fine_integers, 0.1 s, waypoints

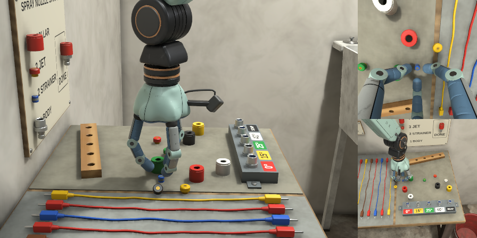R 409 -134 34, 0 0 -100, 35 93 0, 24, tips 0 -20 146, 17 10 146, -18 10 146. Camera 229 575 373, 19 -92 -33, -98 -21 2
40877,-13397,3426,5661,30884,-44,2418,0,-2027,14634,1722,992,14634,-1759,980,14625

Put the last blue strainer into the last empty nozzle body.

40923,-13483,2724,5716,30895,-2,1854,0,-1627,14634,1323,792,14634,-1359,780,14625
